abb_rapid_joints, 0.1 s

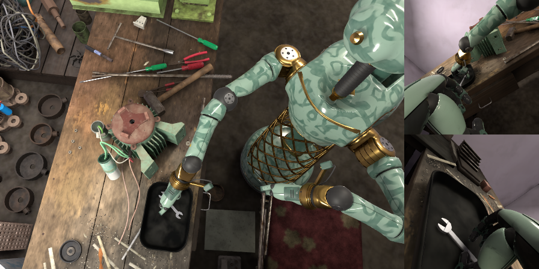R joints 95 7 63 41 -95 -34 38, 620 -74 11, 18 3 -98, 97 16 19, 11, tips 14 20 91, 16 52 92, 6 37 56. L joints 125 60 82 124 106 58 -145, 350 91 151, -8 -21 -97, -81 59 -6, 16, tips 14 -19 90, 14 -60 92, 5 -37 62. Torso joints 541. Camera 594 68 1023, -19 -25 -95, -79 61 0
T_ROB_R: MoveAbsJ [94.7,7.2,63.5,41.1,-95.1,-34.1,38.2], vmax, fine, tool0;
T_ROB_R: g_MoveTo 11.2;
T_ROB_R: Set_thumb [14.5,20.4,90.7];
T_ROB_R: Set_index [15.7,51.8,92.0];
T_ROB_R: Set_middle [5.6,36.7,55.9];
T_ROB_L: MoveAbsJ [125.1,60.0,82.2,124.1,106.2,58.2,-145.1], vmax, fine, tool0;
T_ROB_L: g_MoveTo 16.3;
T_ROB_L: Set_thumb [13.7,-19.3,90.4];
T_ROB_L: Set_index [13.9,-59.7,91.5];
T_ROB_L: Set_middle [4.8,-36.7,62.4];
Set_torso [540.7];

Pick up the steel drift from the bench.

T_ROB_R: g_MoveTo 12.5;
T_ROB_R: Set_thumb [13.8,21.4,90.4];
T_ROB_R: Set_index [14.5,56.7,92.0];
T_ROB_R: Set_middle [5.6,36.8,60.9];
T_ROB_L: g_MoveTo 16.4;
T_ROB_L: Set_thumb [13.8,-19.2,90.5];
T_ROB_L: Set_index [13.5,-59.8,91.2];
T_ROB_L: Set_middle [4.7,-36.7,61.8];
